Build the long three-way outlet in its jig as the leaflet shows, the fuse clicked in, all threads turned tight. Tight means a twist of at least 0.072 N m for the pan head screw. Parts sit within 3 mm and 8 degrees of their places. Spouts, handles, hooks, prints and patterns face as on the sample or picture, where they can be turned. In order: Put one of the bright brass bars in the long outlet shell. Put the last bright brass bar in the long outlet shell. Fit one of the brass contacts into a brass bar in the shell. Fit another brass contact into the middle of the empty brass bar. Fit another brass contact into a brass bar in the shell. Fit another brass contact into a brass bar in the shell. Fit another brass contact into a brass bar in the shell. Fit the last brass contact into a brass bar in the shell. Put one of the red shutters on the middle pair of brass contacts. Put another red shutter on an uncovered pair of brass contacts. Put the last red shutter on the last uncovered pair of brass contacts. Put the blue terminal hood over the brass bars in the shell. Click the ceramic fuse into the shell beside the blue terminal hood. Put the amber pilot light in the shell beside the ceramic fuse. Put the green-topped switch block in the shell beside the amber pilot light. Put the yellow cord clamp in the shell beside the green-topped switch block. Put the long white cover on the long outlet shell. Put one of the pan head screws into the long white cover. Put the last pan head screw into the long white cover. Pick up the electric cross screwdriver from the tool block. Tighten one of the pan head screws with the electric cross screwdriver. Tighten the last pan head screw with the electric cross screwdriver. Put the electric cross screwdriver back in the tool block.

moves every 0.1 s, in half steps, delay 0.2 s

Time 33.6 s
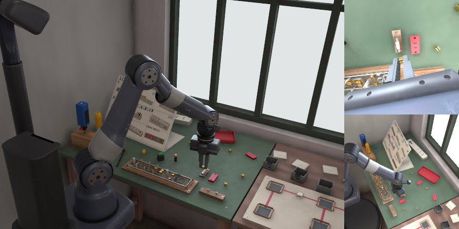C527 R536710541500600500594500465011e479596510

R379488516502510501500
R382488516499510502500
R382492516499510502500
R384496517502508501500
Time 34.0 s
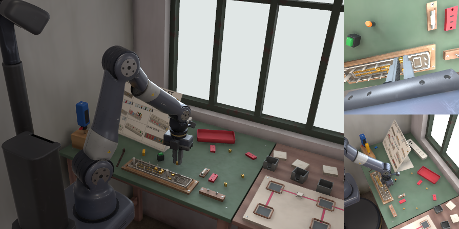C527 R510707545500600500591500458010e462589506

R402502515502506501500
R430510510
R459514506501502503500
R483512503
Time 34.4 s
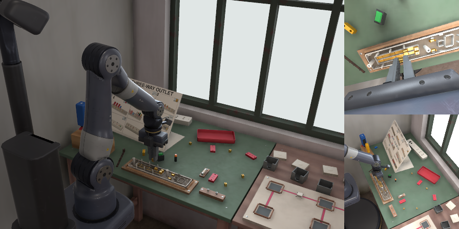C527 R486706548501600500588499452010e450586501

R496506502
hold
hold
hold
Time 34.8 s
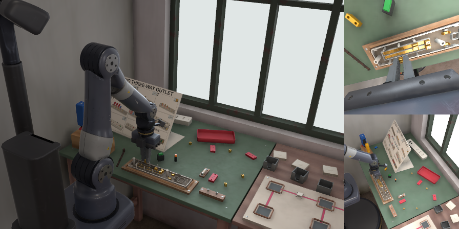C527 R480709549500600500587500451010e449586502

hold
R501500498
R503500499
R503500499
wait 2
R501510498
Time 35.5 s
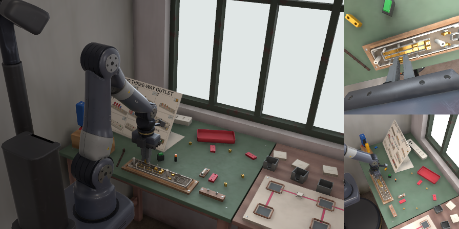C527 R480709549499600500587500451010e449586502

R499520497
R498524499
R500522500
R501520498
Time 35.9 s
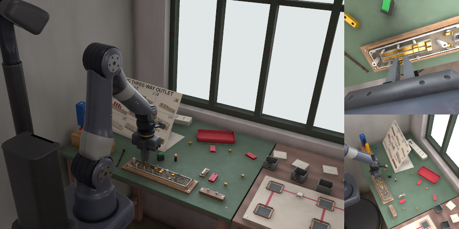C527 R480712548500600500587500451010e450586504

R501518498
R500514500
R500510500
R500510500
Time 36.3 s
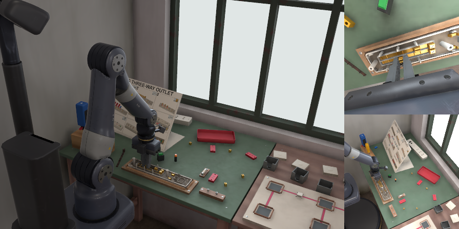C527 R480716548499600500587500451010e453588508

R501510498
R501512498
R501516498
hold
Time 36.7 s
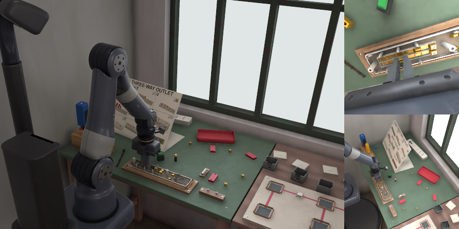C527 R480717549500600500587500451010e454588509

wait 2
R501510498
R501504498
R501502498
R501500498498500499510
R501500498498500499506
R500500500500500500500
